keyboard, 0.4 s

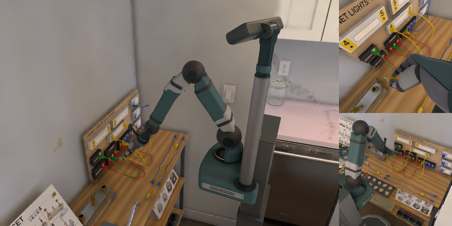R -233 897 1212, -61 64 -46, -8 54 84, 1, tips 16 36 123, 16 59 124, 7 45 63. Camera 1940, 0 47 89, 100 0 0

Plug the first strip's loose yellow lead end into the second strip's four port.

> a64 r41 w18 k11 e16 l4 x1 index 0 -1 0
